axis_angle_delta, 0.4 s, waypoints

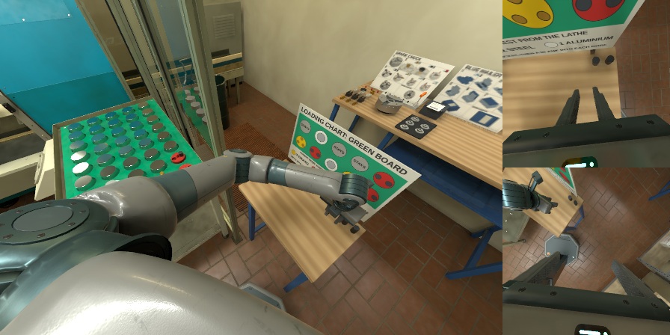R 333 -361 484, 0 0 -100, 0 -100 0, 128. L 523 -133 115, 21 -10 -97, -46 -89 0, 33. Base. Head 25 50. Camera 125 29 763, 58 27 -77, 42 -91 0

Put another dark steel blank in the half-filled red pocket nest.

right rotation: -0.79 0.60 -0.11 0.2
left position: 2.1 -10.3 -1.0; rotation: -0.59 -0.75 -0.31 0.7
base: 0.0 0.0 0.1
head: 0.2 0.1
